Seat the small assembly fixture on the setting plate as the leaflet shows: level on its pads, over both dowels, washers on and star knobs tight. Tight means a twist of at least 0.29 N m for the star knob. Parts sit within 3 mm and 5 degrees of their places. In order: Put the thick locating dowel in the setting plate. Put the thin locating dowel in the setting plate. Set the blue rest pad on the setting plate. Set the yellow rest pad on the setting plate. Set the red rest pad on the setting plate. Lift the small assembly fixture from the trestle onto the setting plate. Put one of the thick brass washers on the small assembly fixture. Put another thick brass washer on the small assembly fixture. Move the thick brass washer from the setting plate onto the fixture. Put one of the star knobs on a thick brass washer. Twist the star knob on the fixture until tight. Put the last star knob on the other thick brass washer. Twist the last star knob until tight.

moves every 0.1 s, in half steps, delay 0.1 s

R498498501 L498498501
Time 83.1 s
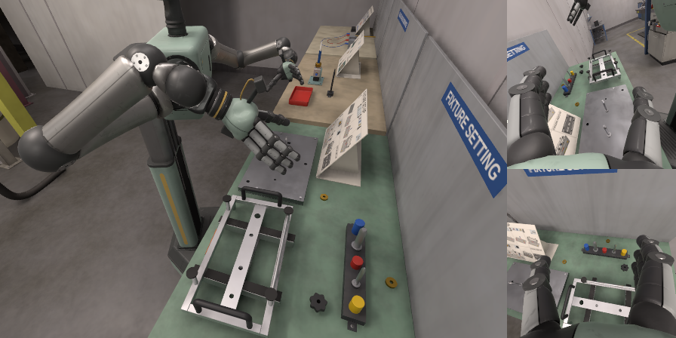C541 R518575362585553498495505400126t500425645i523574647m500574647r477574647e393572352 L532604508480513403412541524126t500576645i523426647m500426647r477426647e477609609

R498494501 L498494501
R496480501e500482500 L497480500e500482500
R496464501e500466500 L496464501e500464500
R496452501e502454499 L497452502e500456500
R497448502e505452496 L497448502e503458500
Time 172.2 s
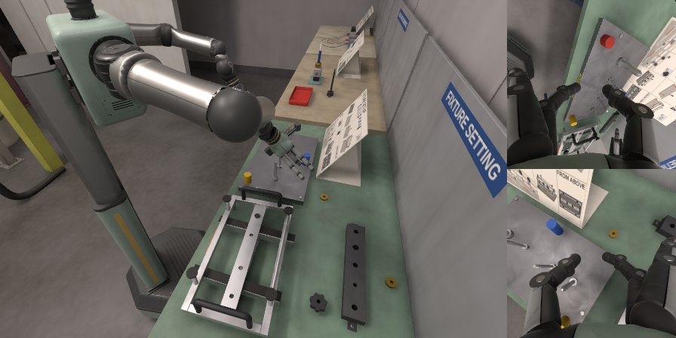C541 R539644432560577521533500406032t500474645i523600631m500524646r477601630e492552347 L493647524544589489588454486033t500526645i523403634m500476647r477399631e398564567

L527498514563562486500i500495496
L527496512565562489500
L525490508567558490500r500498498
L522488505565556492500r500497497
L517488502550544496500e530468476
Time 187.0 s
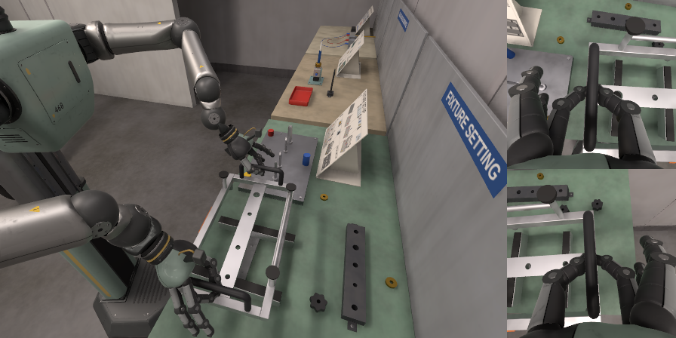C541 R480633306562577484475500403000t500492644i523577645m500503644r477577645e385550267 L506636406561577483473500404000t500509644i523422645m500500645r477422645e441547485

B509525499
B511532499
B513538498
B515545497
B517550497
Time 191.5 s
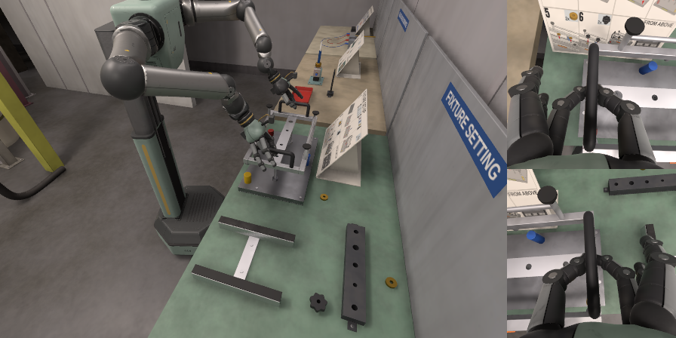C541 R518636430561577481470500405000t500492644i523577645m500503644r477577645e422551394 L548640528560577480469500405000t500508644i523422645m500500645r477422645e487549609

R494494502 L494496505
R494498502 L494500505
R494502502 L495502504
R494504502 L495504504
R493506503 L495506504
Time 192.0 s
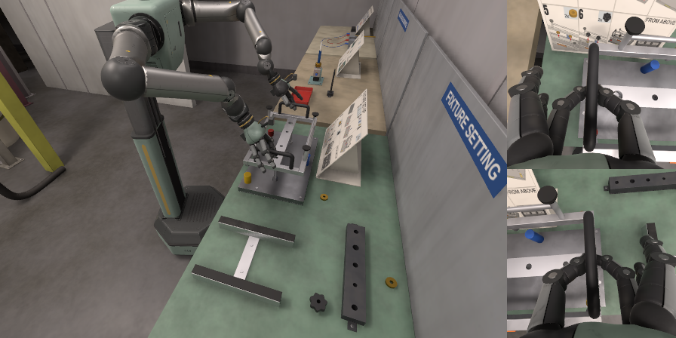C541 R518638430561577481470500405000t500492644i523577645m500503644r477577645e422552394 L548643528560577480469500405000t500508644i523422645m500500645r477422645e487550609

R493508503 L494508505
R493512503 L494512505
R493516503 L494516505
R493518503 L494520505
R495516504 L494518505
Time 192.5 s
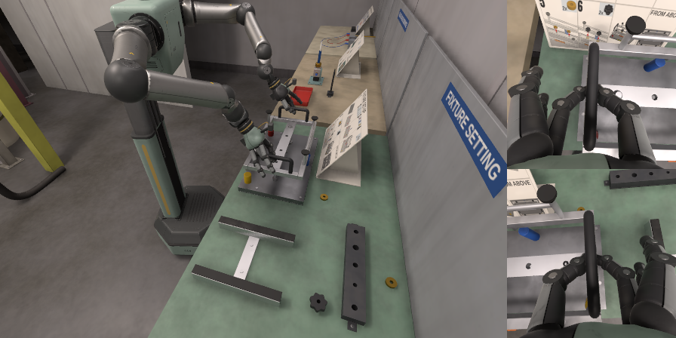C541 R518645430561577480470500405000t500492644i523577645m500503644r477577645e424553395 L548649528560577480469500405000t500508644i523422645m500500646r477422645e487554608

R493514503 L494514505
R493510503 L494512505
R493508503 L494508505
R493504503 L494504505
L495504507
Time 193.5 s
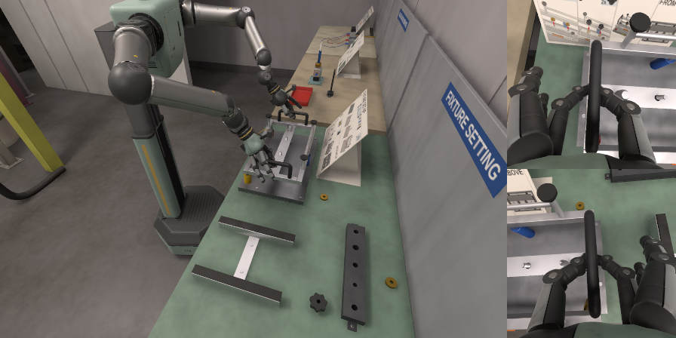C541 R517649430561577481470500405000t500493644i523577645m500504644r477577645e425555395 L548654528560577480469500405000t500509644i523422645m500498646r477422645e487557607

hold
L494498502m500535473
R498494504 Lt500480489i500504502m500528480r500504502
L495498504t500487493i500507503m500520488r500507503
Lt500493496i500507503m500510494r500507503
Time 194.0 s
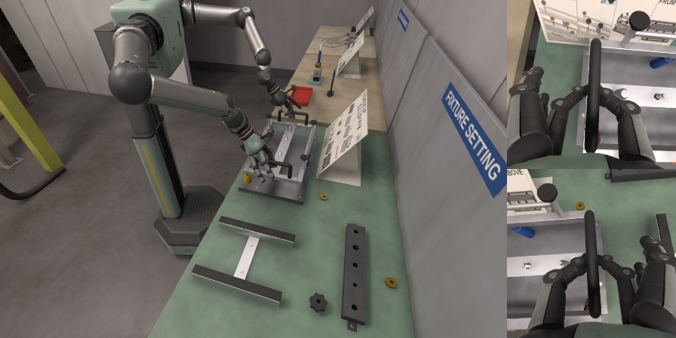C541 R517649430561577481470500405000t500493644i523577645m500504644r477577645e425555395 L547654528560577480469500405000t500509644i523427647m500497646r477426647e487557607

Lt500500499i500503501m500501499r500503501
Lt500500499i500495497r500495497
R497500502t500517491i500502500m500476486r500502499 Li500488494m500501499r500488494
Rt500501501i500508496m500492498r500508496 Li500486493r500486493
R497498502t500468509i500514492m500530509r500517491 Li500488494r500488494
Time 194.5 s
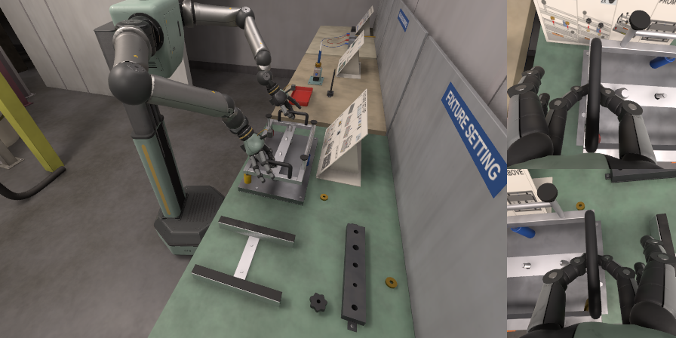C541 R517650430562576481470500405000t500492645i523580644m500504645r477580644e425555395 L547654529560577480469500405000t500510644i523419643m500495646r477419643e487557607

Rt500444505i500514492m500556506 Li500492496r500492496
Rt500439499i500513491m500559502r500515489 Li500495497m500503499r500495497
Rt500458494i500511492m500540496r500510492 Li500497498r500497498
Rt500476493i500509493m500525494r500508493
Rt500487495
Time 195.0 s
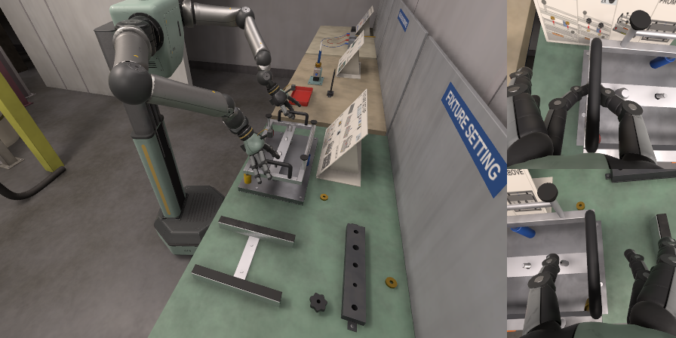C541 R517650430561576481470500405117t500432648i523600632m500566649r477600631e425555395 L547654528560577480469500405000t500510644i523410639m500496646r477410639e487557607

hold
R494486502t500495498i500501499 Lt500500499i500498499m500500499r500498499
R491466505 Lt500510501i500494496m500489501r500494496
R486450501503504500500t500502500m500497500 Lt500519501i500490493m500477501r500490493
R479444493509514498500t500507500m500493500 Lt500521501i500490492m500475501r500490492
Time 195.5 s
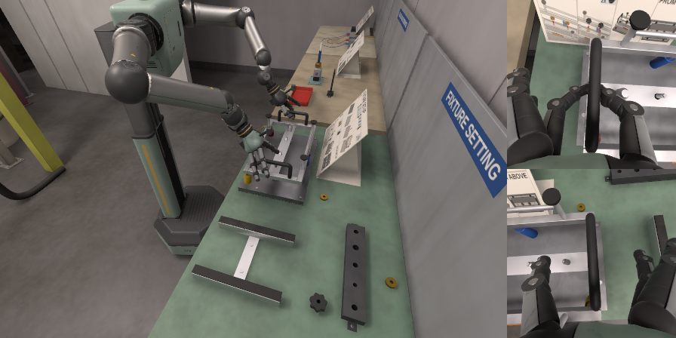C541 R515642430561577481467502405126t500426645i523602629m500572647r477602629e422554394 L547654528560577480469500405022t500521645i523403634m500482647r477402633e487557607

R470452475522532493500t500510500m500491500 Li500493494r500493494
R462470449537554488500t500511499m500490499 Lt500508500
R454486429547568485500t500509499m500490499 Lm500497500r500496496
R454498424549572481500t500508499m500490499 Lr500496496
R456506425546574481500t500506500m500490500 L494486502
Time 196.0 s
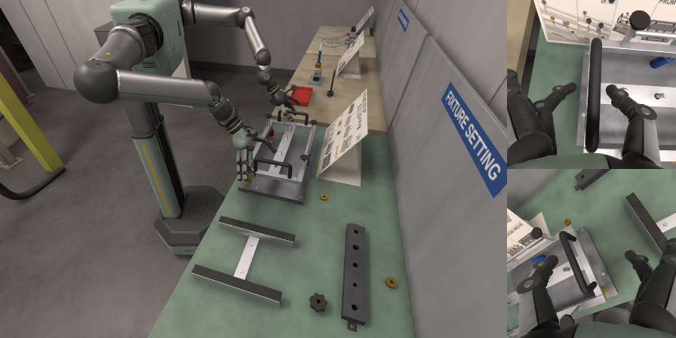C541 R506637415559577477430536438100t500439645i523603629m500557647r477602629e403553391 L547654528560577480469500405045t500532645i523398629m500469647r477400632e487557607

R459510430546576481500t500506500m500490500 L489466506m500501500
R463514435546576481500t500507500m500489499e456508502 L486448514500498500500t500499500
R463516438546576484500t500508500m500488494 L480442526500496500500
R464516439546578484500t500508500m500488490 L473448550500492503500
R464520442544576485500t500509499m500489486 L468466582501488504500
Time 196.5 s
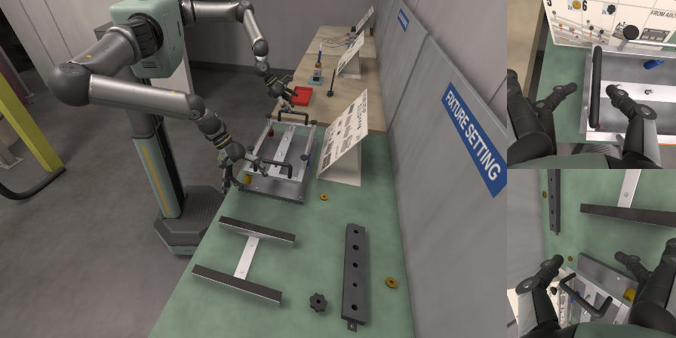C541 R496642396553580471422559519073t500448645i523603629m500539641r477602629e391554392 L542642534560578482472500404044t500532645i523398629m500470647r477400632e486550615

R467520442544576488500t500509496m500496493 L466476604501484504500
R467520442544578491500t500509493m500497494 L463482614499480506500
R468522444542580492500t500509490m500498497 L463486614498478504500
R468524441542580495500t500509488 L463488614501478504500
R467526439539580497500t500504494 L463488611501478504500e466482566
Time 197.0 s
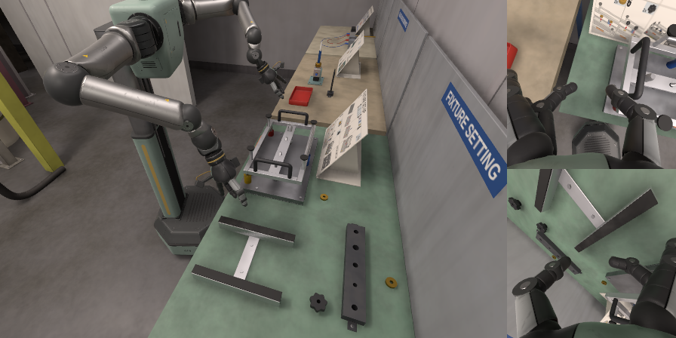C541 R487649380538588472469541586051t500463635i523603629m500531631r477602629e391554392 L533637564559580493490499401044t500531645i523398629m500470647r477400632e478546637

R466528438537582498500t500502496 L462486612501476504500
R467532437536584500500t500501497 L462486615502476503500
R464536436534586501500t500502497 L463486614501478502500
R466536438527580502500t500501502i500499501m500495498r500499501 L465488613501478502500
R464538436521572501500t500499502i500501500m500499500r500501500 L463488614501478502500
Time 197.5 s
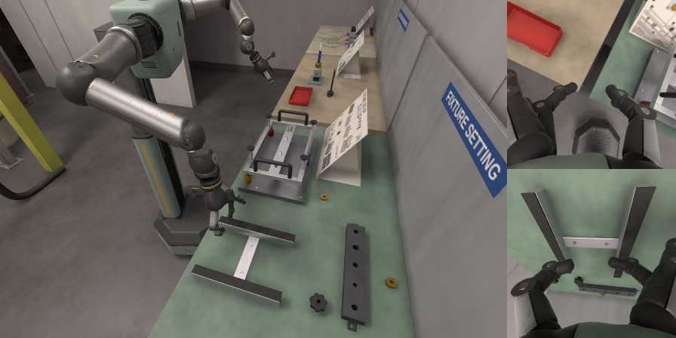C541 R476660360517597481549508587045t500466630i523602629m500529630r477602629e400553391 L522633599557582508514499401044t500531645i523398629m500470647r477400632e463543657

R470534447516556500500t500501501i500499500m500497500r500500501 L464488608501482502500e426496564
R478522466508536501500t500501498i500499500m500502501 L468488597501486502500e425500557
R488510482503518500500i500500499r500499500 L473490578500490500500e435504547
R493502495500506500500i500504496 L483494552500494500500
Ri500504496r500503498 L490498529
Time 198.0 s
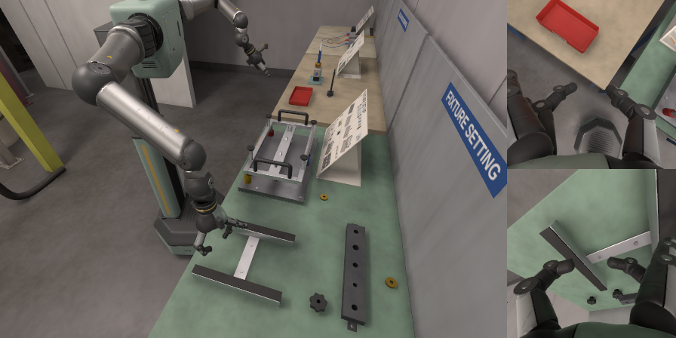C541 R472665353513598484568503573045t500467629i523599632m500530631r477599632e406554392 L515631619556582513524500403044t500531645i523398629m500470647r477400632e444543672

Rr500502498 L496498511500498500500
Rr500503497
hold
hold
Ri500504496
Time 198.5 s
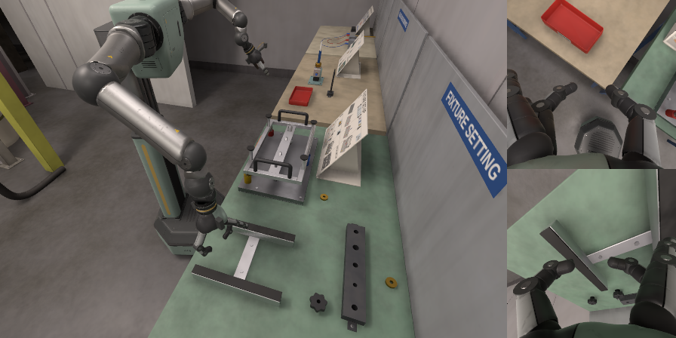C541 R473665353513598484568503573046t500467629i523598633m500530631r477602629e407554392 L515630620556582514524500403044t500531645i523398629m500470647r477400632e443544672

hold
R500496503 L500500503
L501500502
R500498503i500504496
hold
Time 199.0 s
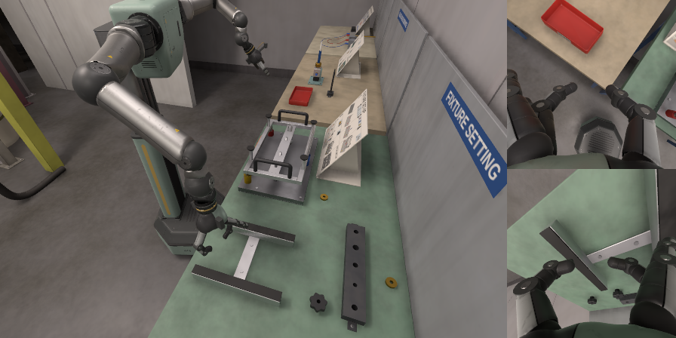C541 R473665353513598484568503573046t500467629i523598633m500530631r477602629e407554392 L515631620556582514524500403044t500531645i523398629m500470647r477400632e443544672

hold
hold
Ri500504496 B500496504
B501488510
B501480516
B502472522
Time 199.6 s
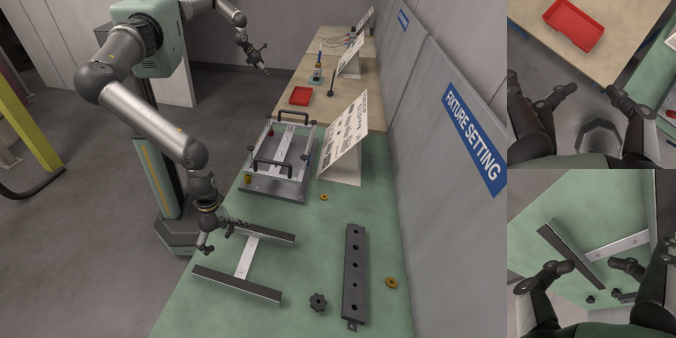C541 R477664352513598484567503574046t500467629i523598633m500530631r477602629e411554388 L514631620556582514526499404044t500531645i523398629m500470647r477400632e440544669

Ri500504496 B502464529
B503457535
B504452539
B505448543
Ri500504496 B505443548
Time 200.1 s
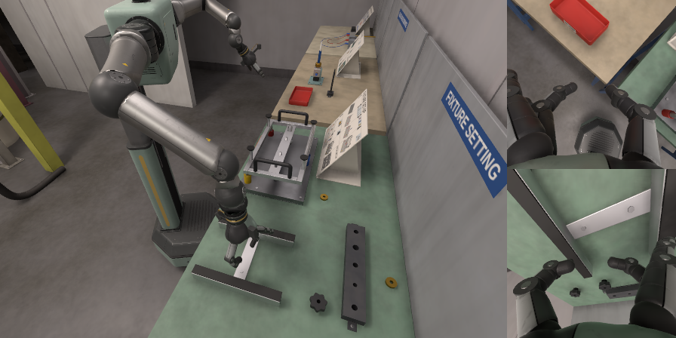C541 R505665342515598486555503583046t500467629i523597634m500530631r477602629e433554369 L503630612553582523540500408044t500531645i523398629m500470647r477400632e424544652

B505439551
B506437552
B506436553
Ri500504497 B506436553
B506437552
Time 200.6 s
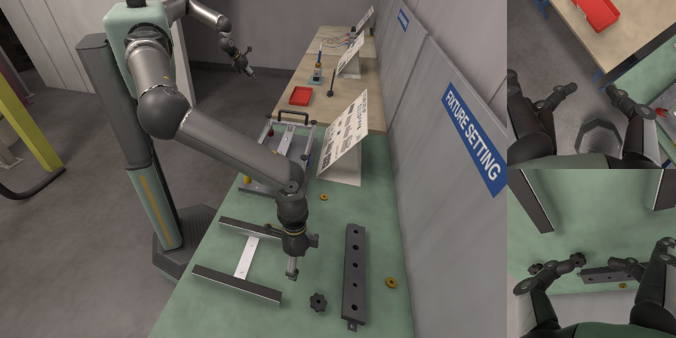C541 R542665336518598489539503592046t500467629i523597634m500530631r477602629e470554348 L491630601548582532556500417044t500531645i523398629m500470647r477400632e404544623

B506439551
Ri500504496 B505444547
B504448543
Ri500504497 B504452540
Ri500502498 B503460534
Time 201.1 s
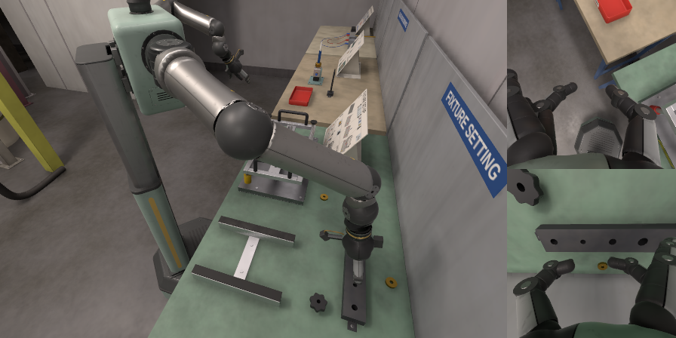C541 R583665337519598493520503598046t500467629i523599632m500530631r477602629e506554336 L481630587541582541571500430044t500531645i523398629m500470647r477400632e392544595

Ri500504496 B502466528
Ri500502498 B502472523
B501480517
B500488510
hold
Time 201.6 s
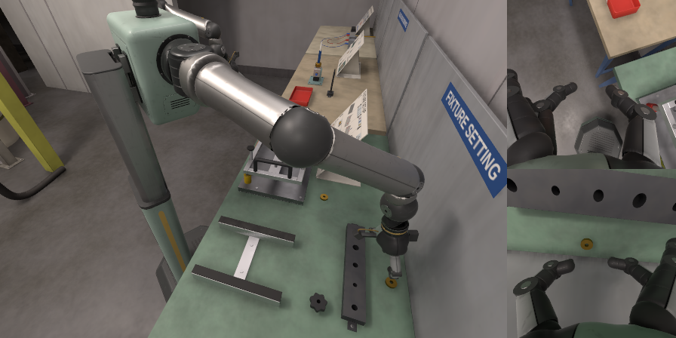C541 R599666340520598494513503599046t500467629i523603629m500530631r477602629e522554333 L478631581537582544576500435044t500531645i523398629m500470647r477400632e388544582

hold
hold
hold
hold
R507520492
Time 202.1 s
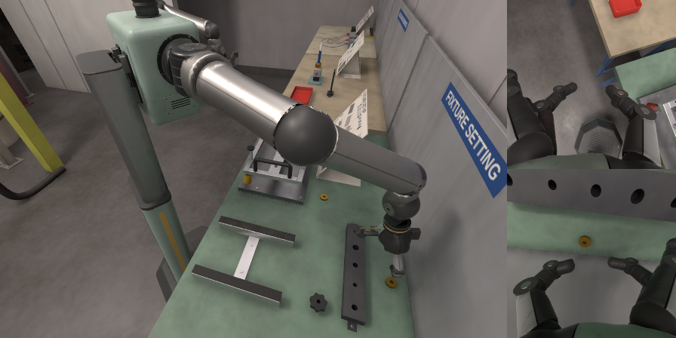C541 R599665340520598494513503599046t500467629i523603629m500530631r477602629e522554333 L477631581537582544576500435044t500531645i523398629m500470647r477400632e388544582

R511540488
R514552486
R516556485
R516558485
R516556485 L496500501
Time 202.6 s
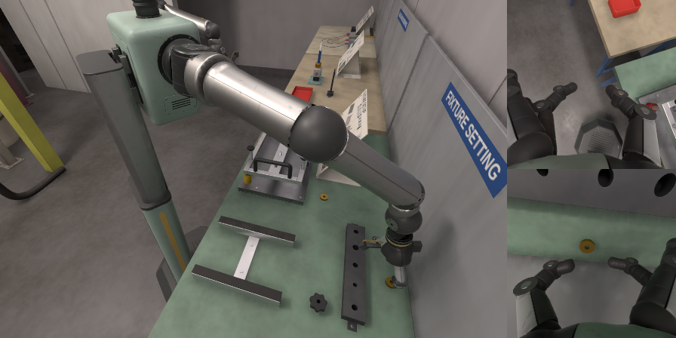C541 R603678336519598494513503599046t500467629i523603629m500530631r477602629e531560342 L478631581537582544576500435044t500531645i523398629m500470647r477400632e388544582

R510546490
R503536495m500498500
R500528497t500504500m500495500
R497520500
R497514502m500495500
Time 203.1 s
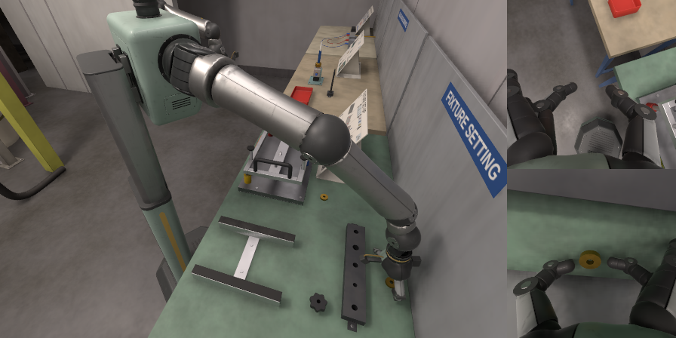C541 R605689334520598495513502599042t500468629i523606626m500528630r477602629e535567349 L478631581537582544576500435044t500531645i523398629m500470647r477400632e388544582

Rt500505500m500496501
Rt500505500m500496501
Rm500496501
Rt500503500m500496501
Rt500503501
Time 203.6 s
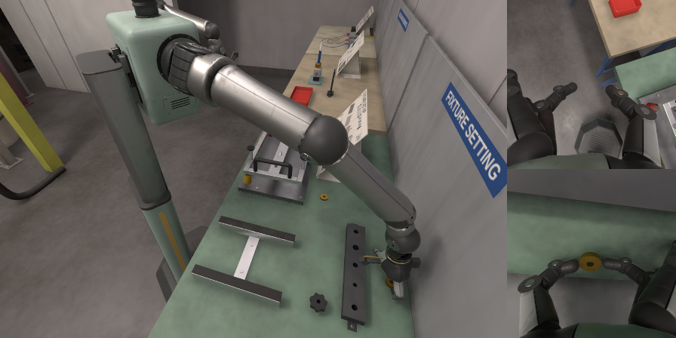C541 R605690334520598496513501599030t500474628i523607625m500522629r477602629e535568349 L477631581537582544576499435044t500531645i523398629m500470647r477400632e388544582

Rt500498501m500501502
Rt500501500i500495505m500498500r500499501
R498502501t500503499i500494505m500494498r500495505
R497496500t500505498m500491497r500494505
R497488500i500494505m500492497r500494505
R497482500t500507498i500493506m500491497r500494505
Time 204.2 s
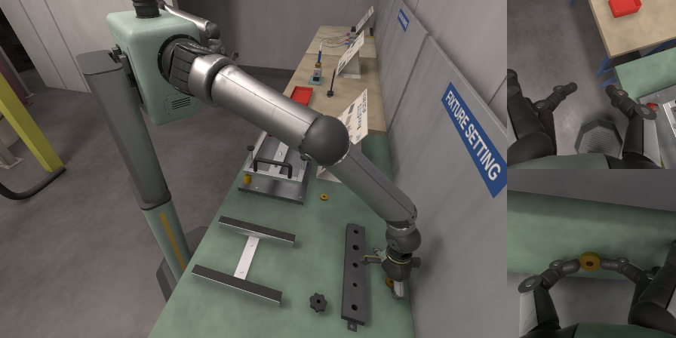C541 R605688334520598496513502599025t500475628i523603628m500518629r477597634e535566348 L478631581537582544576500435044t500531645i523398629m500470647r477400632e388544582

R497476500i500493506r500494505
R496470501t500505498i500494505m500494498r500493505
R497466500t500503499i500494505m500496499r500495503
R497468500i500494505r500499501
R497480502i500493505r500498501
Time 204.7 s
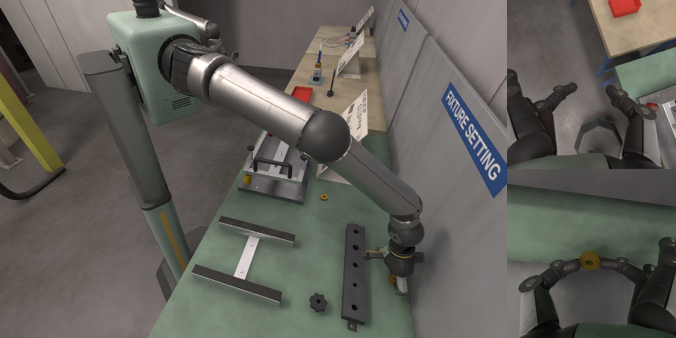C541 R605682334520598494513503599025t500476629i523595635m500519630r477590639e533562344 L478631581537582544576500435044t500531645i523398629m500470647r477400632e388544582

Ri500493504
R497498500i500493504r500499500
Ri500495503r500499500
Rr500498501
Ri500497502r500496502
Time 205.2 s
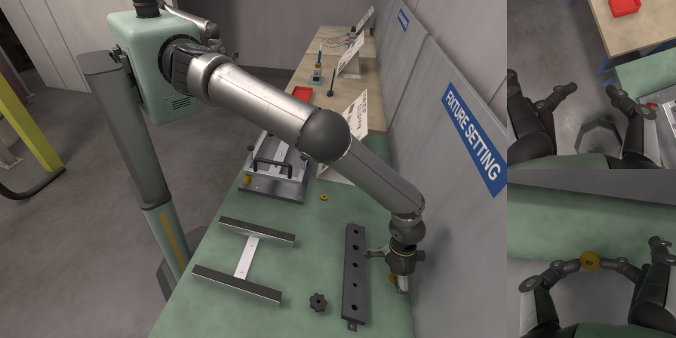C541 R605681334520598494513503599025t500476629i523586641m500519630r477587640e532561344 L478631581537582544576500435044t500531645i523398629m500470647r477400632e388544582

R496488511500496500500
R497474528497488500500
R496456549494478502500
R493438572491466502500
R495430583490456500500
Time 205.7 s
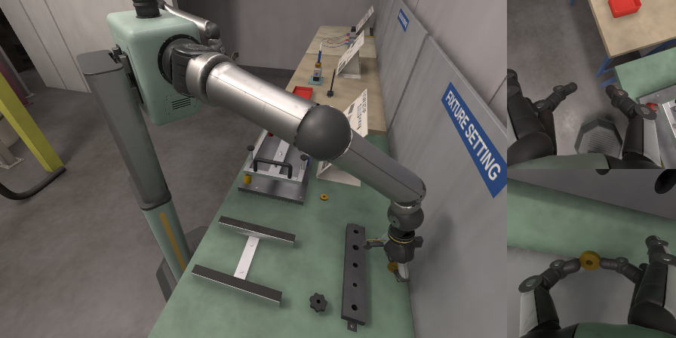C541 R605670347521598494491508599025t500476629i523584642m500519630r477584642e530557341 L478631581537582544576500435044t500531645i523398629m500470647r477400632e388544582

R494424589488450502500
R493426590487448503500t500504498i500498501m500495498r500498501
R490426593486442501500t500505498i500496502m500494497r500496502
R487428595486438501500i500496502m500493497r500495502
R479432596486434501500t500506497i500496502m500491496r500496502
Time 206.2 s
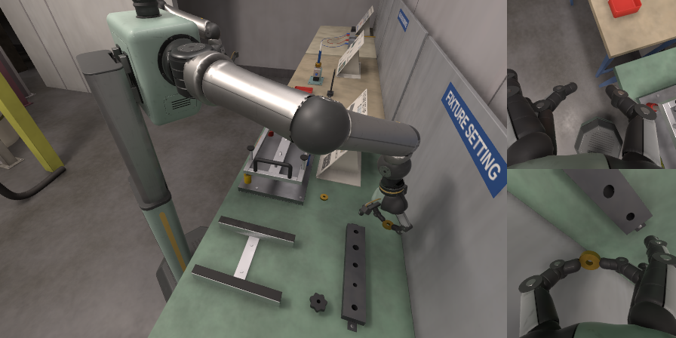C541 R602650372524597493440520578025t500476629i523581644m500519630r477580644e529552339 L478631581537582544576500435044t500531645i523398629m500470647r477400632e388544582

R469440596483430501500t500507497
R462446597484428502500i500498501r500498501
R456452599485424504500t500508497m500489496
R449460597484424505500e524480530 Le503500500
R443466595485424507500e527478534
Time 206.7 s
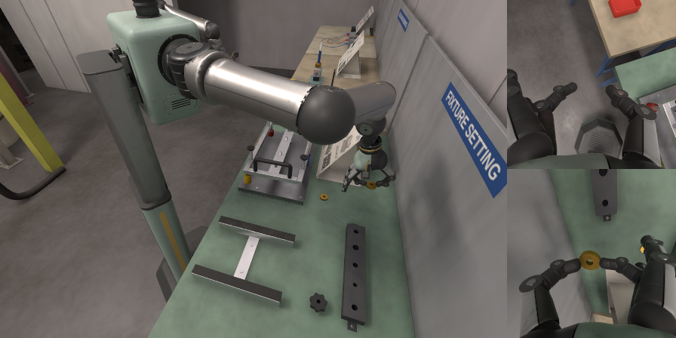C541 R592638397526596495406526523025t500476629i523579645m500519631r477578645e533548343 L478631581537582544576500435044t500531645i523398629m500470647r477400632e388544582

R435472595486422508500e528480539
R430482592488424510500
R426484590490424510500
R426486587493426513500
R426488590493424516500
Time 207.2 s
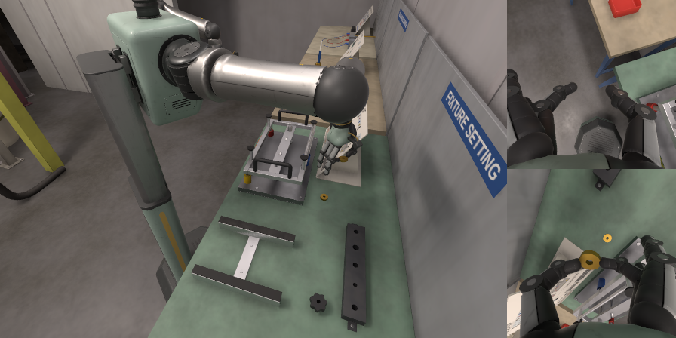C541 R573633422519598502415517451025t500476630i523579645m500519631r477578645e540544354 L477631581537582544576500435044t500531645i523398629m500470647r477400632e388544582

R427492592494426518500e536474574
R428494593497428518500e533464583
R434496594498428517500t500507497i500499500m500490495e530472586
R438502596498430517500t500508496m500489494e529484597
R441510596499434518500t500507497m500490495e524490604
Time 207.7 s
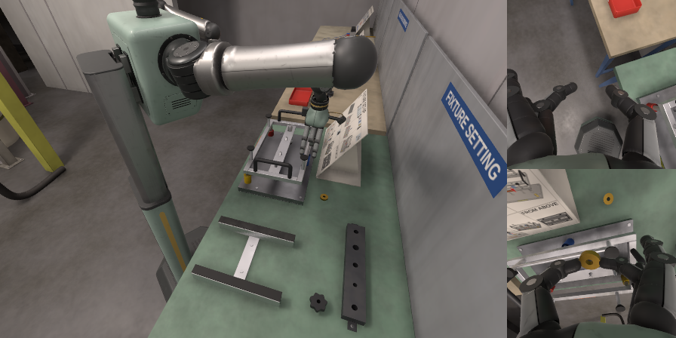C541 R554633449501600504466504406025t500476630i523577645m500518631r477578645e549537377 L477631581537582544576500435044t500531645i523398629m500470647r477400632e388544582

R443514599501434517500t500504498m500494497
R448518601502438516500t500505497m500493496
R450522601502442516500t500504498i500502500m500495498r500501500
R452526603503446513500i500504499r500503499
R453528602504450512500i500504498m500495498r500504498
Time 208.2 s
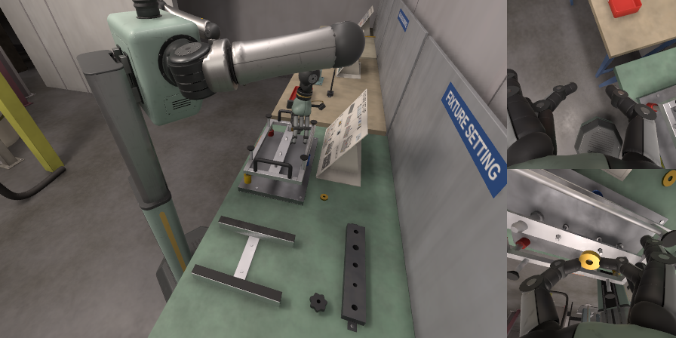C541 R539639477484599500523504403025t500476630i523580644m500518631r477579644e551539409 L477631581537582544576500435044t500531645i523398629m500470647r477400632e388544582

R459538584505458509500i500503498r500504498
R471558554505470506500i500503498
R486560524505482503500i500501499m500494497r500501500
R497544505t500505497i500499501m500493496r500498501
R502524496t500506497i500497502m500492496r500496502
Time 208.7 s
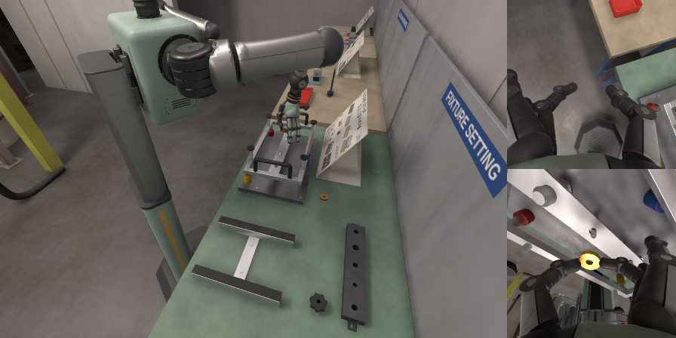C541 R533652491479598498547509412025t500476630i523582643m500518630r477583643e548547426 L477631582537582543576499435044t500531645i523398629m500470647r477400632e388544582

Rt500505497i500496502m500493497
R499500496t500504498i500498501m500495498r500499501
Ri500501499r500502499
Ri500503498
Ri500504498r500503498
